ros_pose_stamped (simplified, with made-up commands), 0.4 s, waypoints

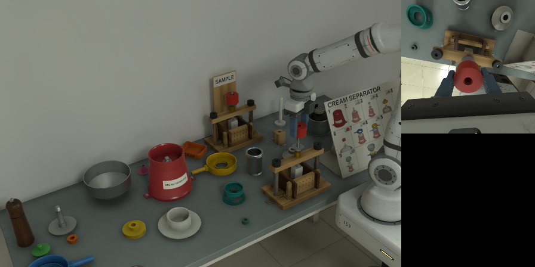R 170 -290 251, 0 0 -100, -96 -27 0, 50. Base. Camera 1083 720 1065, -41 -75 -52, -86 51 -6
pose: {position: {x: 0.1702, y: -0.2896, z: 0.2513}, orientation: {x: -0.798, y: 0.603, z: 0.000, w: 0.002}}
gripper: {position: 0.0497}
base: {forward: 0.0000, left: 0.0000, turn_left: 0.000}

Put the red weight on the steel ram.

pose: {position: {x: 0.1707, y: -0.2887, z: 0.2300}, orientation: {x: -0.797, y: 0.603, z: -0.002, w: 0.003}}
gripper: {position: 0.0398}
